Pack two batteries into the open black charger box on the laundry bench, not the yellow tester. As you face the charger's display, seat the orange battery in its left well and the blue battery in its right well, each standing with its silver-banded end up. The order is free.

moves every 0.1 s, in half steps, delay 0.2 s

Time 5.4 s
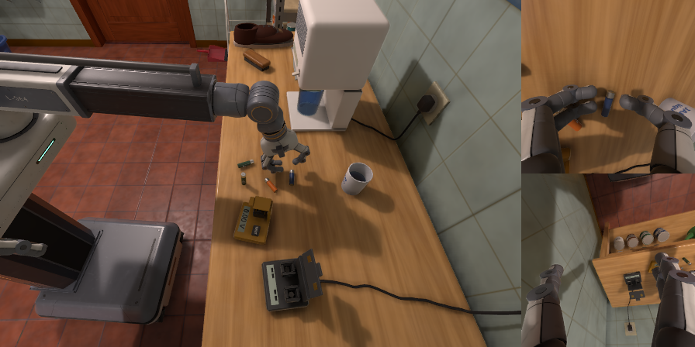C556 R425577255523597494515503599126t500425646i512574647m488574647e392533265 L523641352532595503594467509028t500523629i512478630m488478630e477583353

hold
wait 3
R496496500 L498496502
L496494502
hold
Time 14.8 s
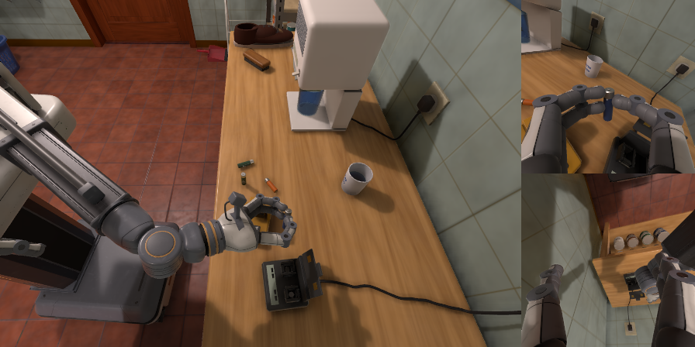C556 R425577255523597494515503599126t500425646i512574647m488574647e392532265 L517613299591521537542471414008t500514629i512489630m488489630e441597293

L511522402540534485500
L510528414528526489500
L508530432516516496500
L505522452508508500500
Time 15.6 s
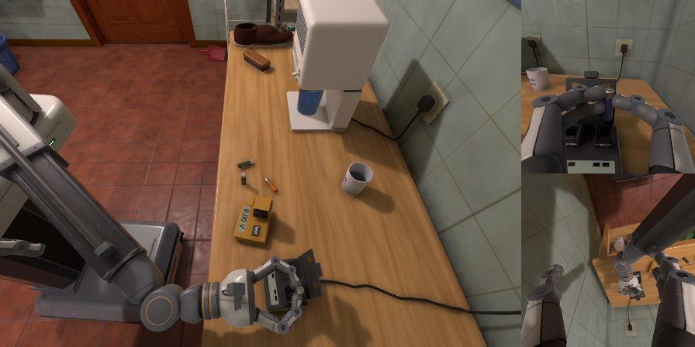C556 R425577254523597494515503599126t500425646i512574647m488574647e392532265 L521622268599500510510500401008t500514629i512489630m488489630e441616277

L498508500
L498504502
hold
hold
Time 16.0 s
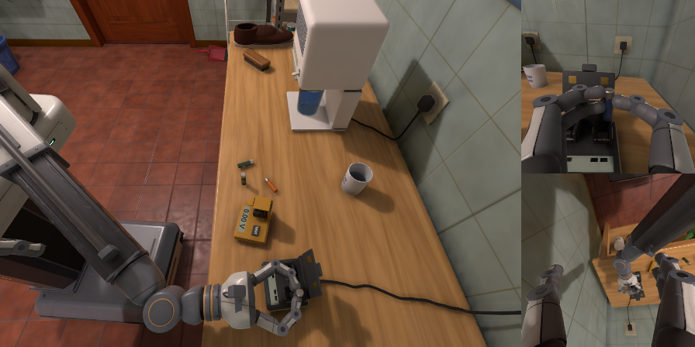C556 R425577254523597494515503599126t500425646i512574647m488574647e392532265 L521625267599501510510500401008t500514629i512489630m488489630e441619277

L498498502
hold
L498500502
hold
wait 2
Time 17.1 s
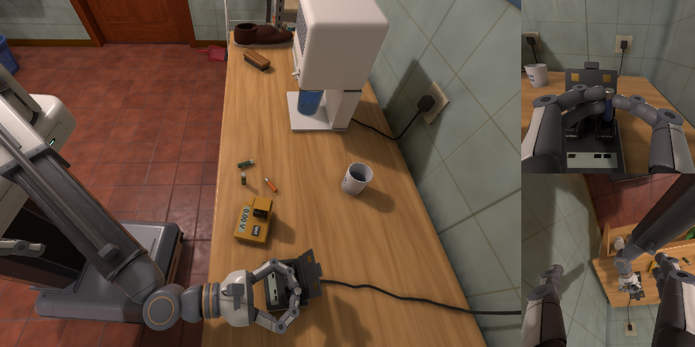C556 R425577254523597494515503599126t500425646i512574647m488574647e392532265 L520625268599501510510501401008t500514629i512489630m488489630e440620278

hold
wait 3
L498496500500500498500
L498500500
L498504500
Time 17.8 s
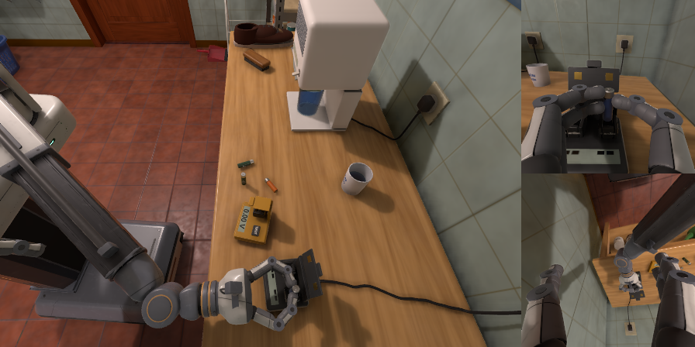C556 R425577254523597494515503599126t500425646i512574647m488574647e392532265 L520626269599501510510501401008t500513629i512488630m488489630e440620279

L498508500
L498508502
L498508502
L500508502
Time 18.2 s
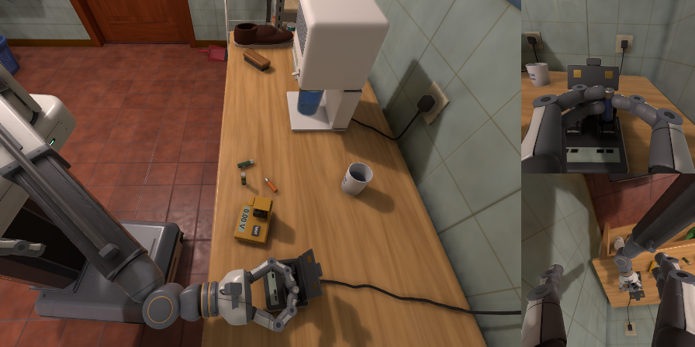C556 R425577254523597494515503599126t500425646i512574647m488574647e392532265 L519627269599500510510501401008t500513629i512488630m488489630e440621278

L500510500
L498510502m500504498
L498506502t500498499i500502499m500502499
Lt500501500i500499500m500499500
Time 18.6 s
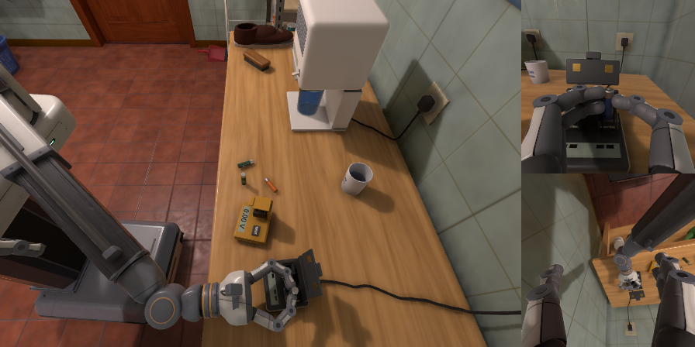C556 R425577254523597494515503599126t500425646i512574647m488574647e392532265 L520630269599500510510501401008t500513629i512488630m488489630e440624278

Lt500502500i500498500m500498500
Lt500503500i500497500m500497500
Lt500505500i500495500m500495500
hold
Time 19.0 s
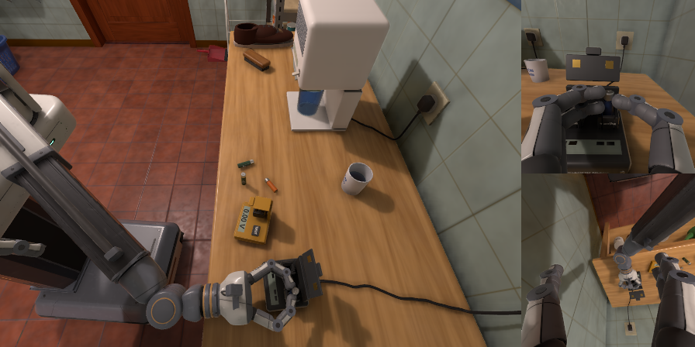C556 R425577254523597494515503599126t500425646i512574647m488574647e392532265 L520631269599500510510501401010t500514629i512487630m488488630e440624278

hold
hold
hold
hold
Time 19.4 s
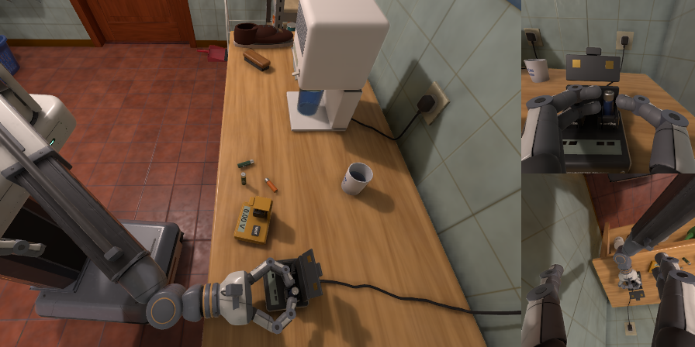C556 R425577254523597494515503599126t500425646i512574647m488574647e392532265 L520631269599500510510501401019t500519629i512483630m488483630e440624278

R498494502 L498494500
R498482502500500496500 L498474500
R498466502498500492500 L498450504500498500500
R496454502496500488500 L496422514490490502500
R496450502496500486500 L493408528478480507500t500504500i500495500m500495500
R496456502498500488500 L489422548466470513500
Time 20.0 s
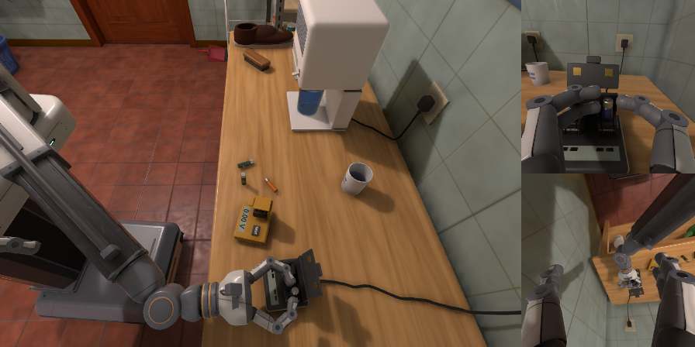C556 R425573255525596493516503599126t500425646i512574647m488574647e391530265 L519626269599500511511501401019t500519629i512483630m488483630e440620278

R498466500498500492500 L488448566458462517500
R498482500 L488472576454458519500
L488486580454456519500
R498498502 L488492582454456519500
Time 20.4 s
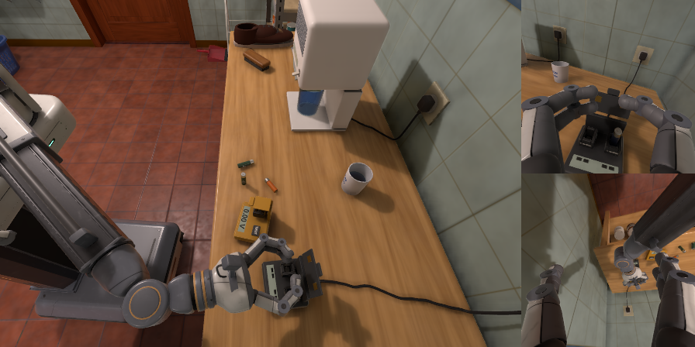C556 R425564254533594491516504599126t500425646i512574647m488574647e387524266 L517611280594515531534478409027t500523629i512479630m488479630e441598278

L488492580454456519500
L488492582454456519500
L490492582452456519500
L490494584452456519500
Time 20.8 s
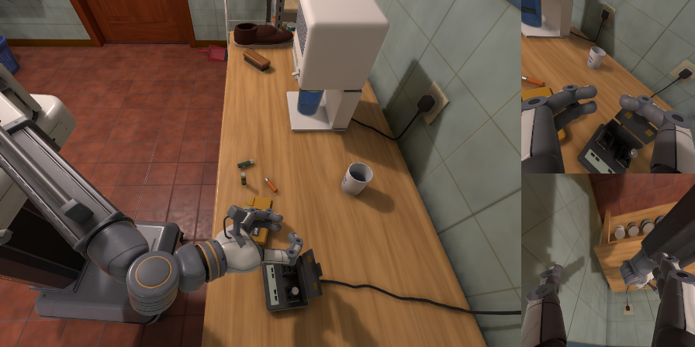C556 R425564254533594491516504599126t500425646i512574647m488574647e387524266 L515610296580537547560460431028t500523629i512478630m488478630e446588282

L490494584454458519500
L488494586455458521500
L488494586453456521500
L490502586452456519500
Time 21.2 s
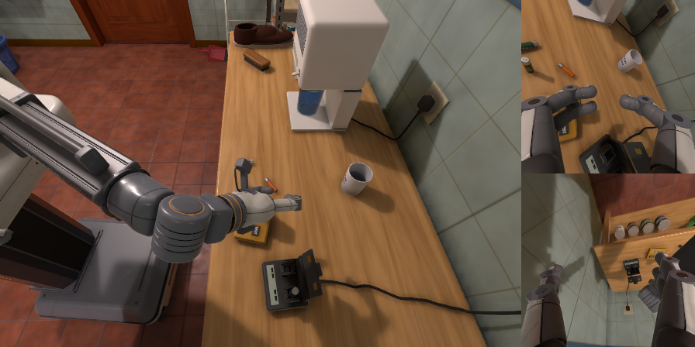C556 R425564254533594491516504599126t500425646i512574647m488574647e387524266 L512610313557564551582452468028t500523629i512478630m488478630e456574295

L490514582454458519500
L492532574454458519500
L494548564454456519500
L495564548452456519500
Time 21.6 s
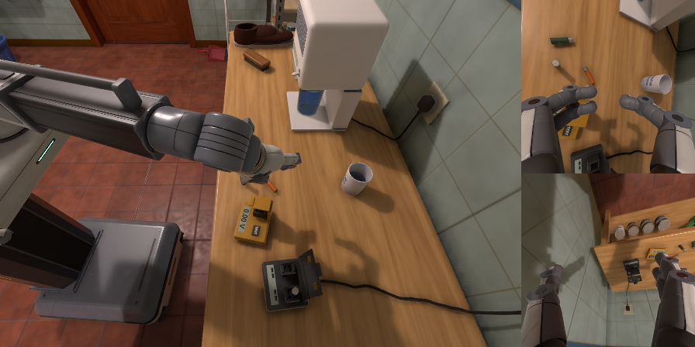C556 R425564255533594491516504599126t500425646i512574647m488574647e387524266 L509613332529588537592463516028t500523629i512478630m488478630e469564321

L497576532454460519500
L498582518464468515500
L498580508474478511500
L498562502486488504500
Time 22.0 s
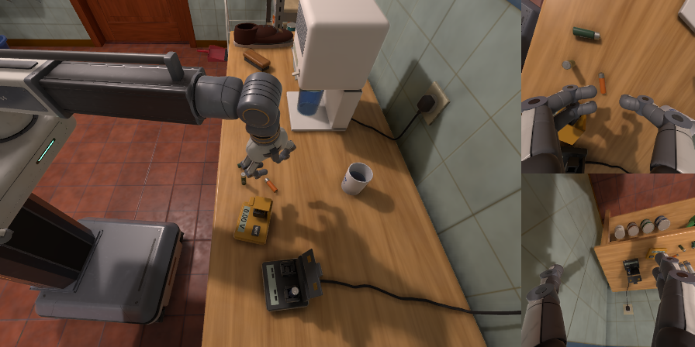C556 R425564255533594491516504599126t500425646i512574647m488574647e387524266 L508625340511598514586483548028t500523629i512478630m488478630e477569337

L498542500
L498520500
L498506500500500500500
hold
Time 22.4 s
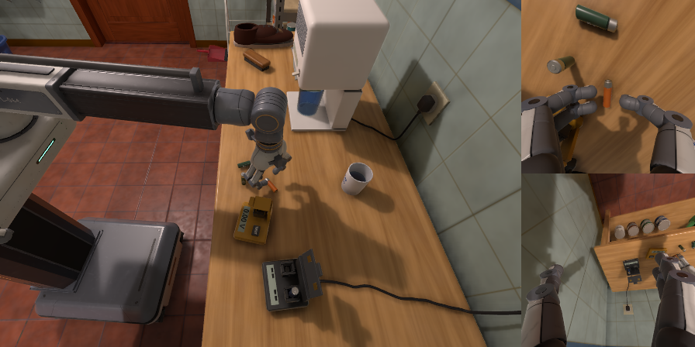C556 R425564255533594491516504599126t500425646i512574647m488574647e387524266 L508640341505600503581494558028t500523629i512478630m488478630e480581343

hold
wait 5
L500508500
L500520500500500502500t500497500i500503500m500503500
L500528500i500501500m500501500
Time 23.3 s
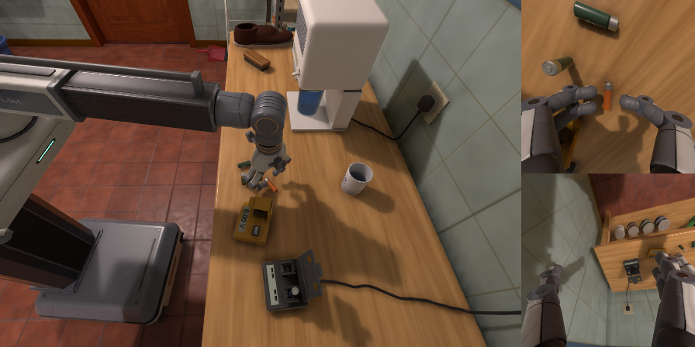C556 R425564255533594491516504599126t500425646i512574647m488574647e387524266 L508640341505600503581494558028t500523629i512478630m488478630e480582343

L500526502i500502500m500502500
L498520502t500498500
L498512502t500500501
L498506500t500499500i500502500m500501500
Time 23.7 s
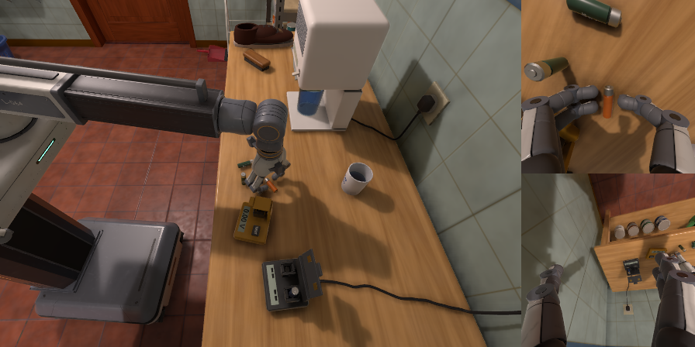C556 R425564255533594491516504599126t500425646i512574647m488574647e387524266 L509646341504600503581495558024t500520629i512480630m488480630e481585343

Lt500496498i500504499m500503499
Lm500504499
Lt500495497i500504499m500504499
Lt500496498i500504499m500504499
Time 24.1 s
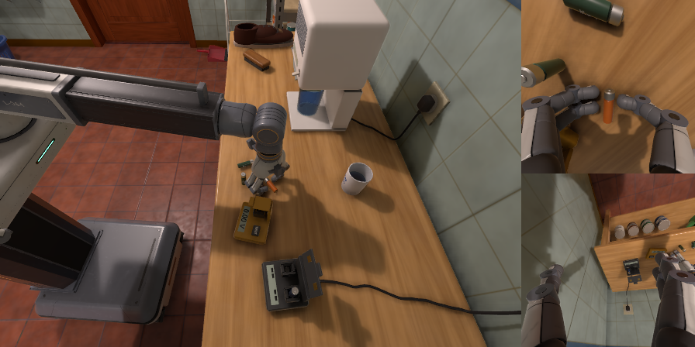C556 R424564255533594491516504599126t500425646i512574647m488574647e387524266 L509647341504600503581495558021t500519629i512481630m488481629e481587343

Lt500497499m500503500
Lt500498500i500503500m500503500
Lt500497500m500503500
Li500503500
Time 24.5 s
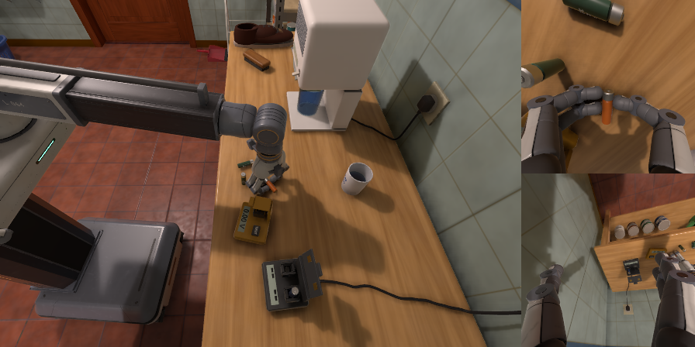C556 R425564255533594491516504599126t500425646i512574647m488574647e387524266 L509648341504600503581495558011t500514627i512486628m488486628e481587343

Lt500496499m500503500
Li500503500
Lm500504500
Lt500496498i500504499
